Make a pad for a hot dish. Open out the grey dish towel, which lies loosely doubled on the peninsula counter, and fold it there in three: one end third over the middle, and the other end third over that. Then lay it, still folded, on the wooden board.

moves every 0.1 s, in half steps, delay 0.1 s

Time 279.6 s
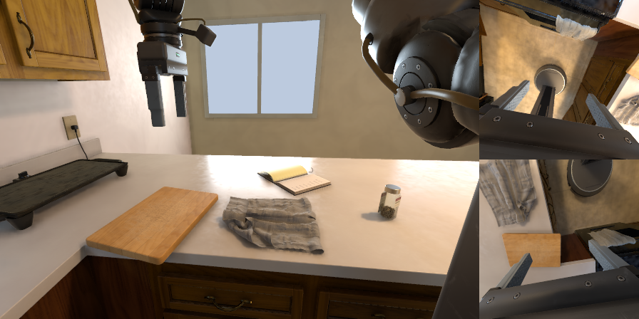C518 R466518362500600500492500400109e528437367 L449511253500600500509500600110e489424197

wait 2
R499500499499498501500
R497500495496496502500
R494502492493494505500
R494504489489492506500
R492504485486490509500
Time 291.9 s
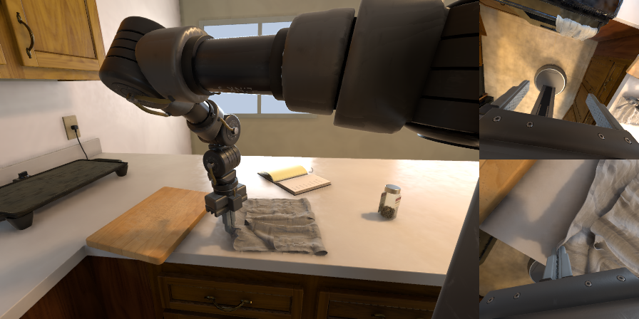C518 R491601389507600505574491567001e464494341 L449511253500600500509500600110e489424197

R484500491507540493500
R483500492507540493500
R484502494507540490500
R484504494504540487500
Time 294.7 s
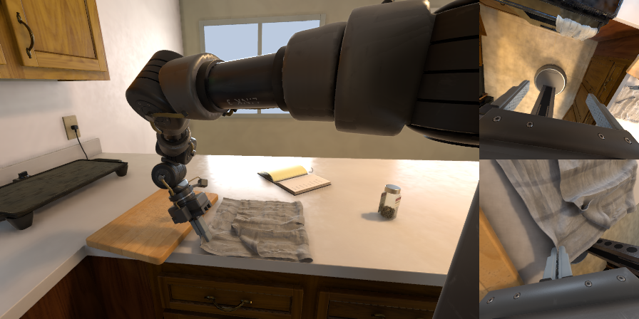C518 R475606386544588484583453470003e469504350 L449511253500600500509500600110e489424197

hold
hold
R497498497
R489496498
R483494498502500504505
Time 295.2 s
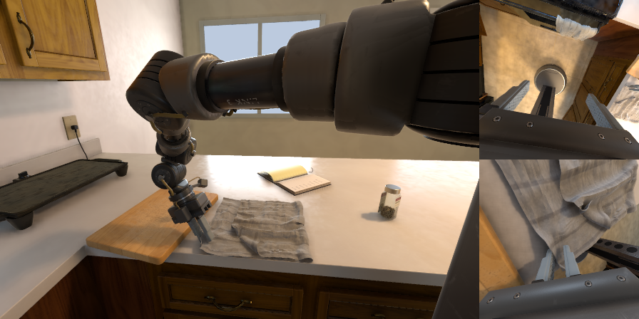C518 R475606386544588484583453470017e469504350 L449511253500600500509500600110e489424197

R486486498505502518500e483478477
R493478496510504531508
R497472497515506537500
R499468499516506539503
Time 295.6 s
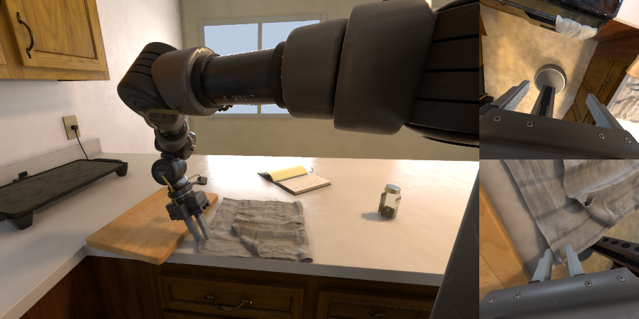C518 R472604386535593487587463468025e467500346 L448511253500600500509500600110e489424197

R499468501516504539500
R502472507515504537500
R511478526511508529500
R527484551508512521503
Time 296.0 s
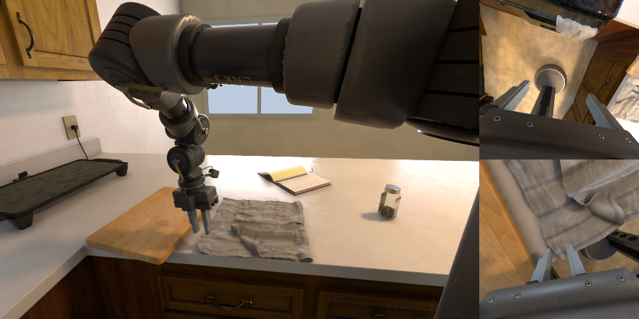C518 R472598386510599497592490462028e464490339 L449511253500600500509500600110e489424197

R544490580503514511500
R556494599502516504500
R561496609500516500500
R563496610500518500500
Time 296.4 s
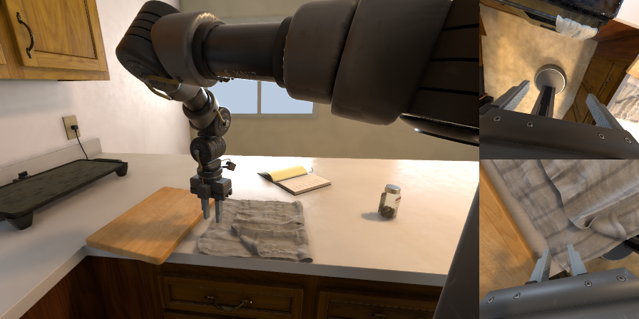C518 R480596399500600500589500454031e470488351 L448511253500600500509500600110e489424197

R562496607500518500500
R562496607501516501503
R562496607507516504500
R563496610516518506504
